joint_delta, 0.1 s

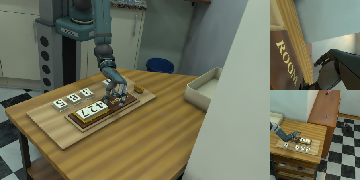R joints 42 42 111 -44 -36, 543 -446 58, 20 -66 -72, 89 -18 41, 41, tips 16 8 124, 15 86 126, 7 43 74. Torso joints 558. Camera 913 -1145 660, -32 77 -56, 88 46 14

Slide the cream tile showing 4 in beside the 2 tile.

R496490509502502506t499495500i500504500m500501499
